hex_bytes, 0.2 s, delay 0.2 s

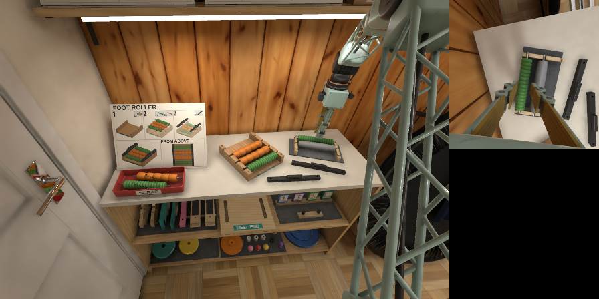R 492 579 832, -1 100 -1, -24 -1 -97, 40. Base. Head -5 40. Camera 665, 0 64 77, 100 0 0

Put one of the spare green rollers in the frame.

8047FF7FB800800800C63800800800800800
